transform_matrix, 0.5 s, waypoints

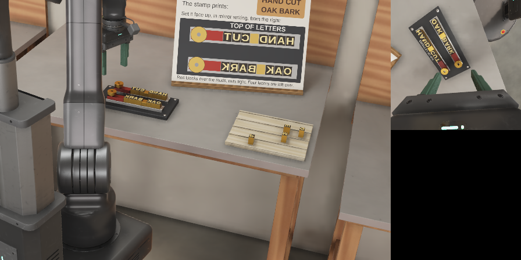R 495 221 971, 0 0 -100, -98 20 0, 73. Camera -920 -749 1800, 77 38 -52, 48 -88 7
matrix: -0.197 -0.980 0.004 0.495 -0.980 0.197 0.000 0.221 -0.001 -0.004 -1.000 0.971; gripper: 0.073

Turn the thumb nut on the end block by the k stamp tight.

matrix: -0.198 -0.980 0.003 0.508 -0.980 0.198 0.000 0.224 -0.001 -0.003 -1.000 1.040; gripper: 0.110
